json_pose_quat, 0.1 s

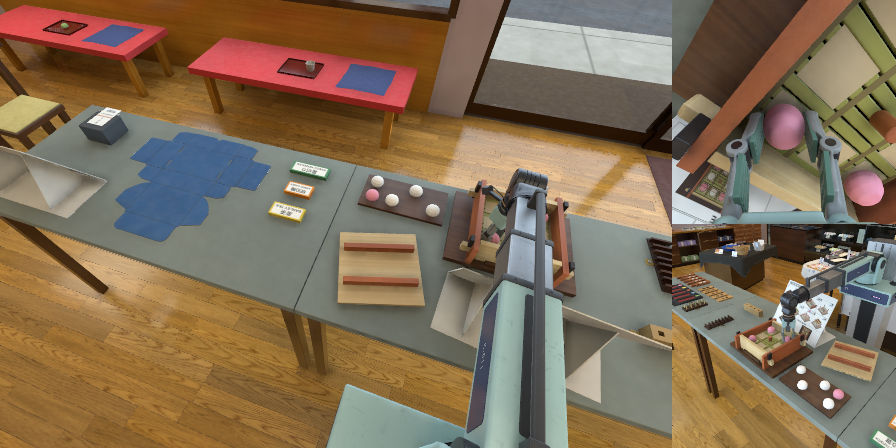R 722 -65 75, 1 0 -100, 70 -71 0, 39. Base. Camera 25 195 886, 57 20 -79, 33 -94 0
{"arm": {"position": [0.722, -0.065, 0.075], "rotation": [0.001, 0.926, 0.378, 0.003], "gripper": 0.039}, "base": [0.000, 0.000, 0.000]}

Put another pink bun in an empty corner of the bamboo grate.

{"arm": {"position": [0.722, -0.065, 0.074], "rotation": [0.001, 0.926, 0.378, 0.001], "gripper": 0.038}}
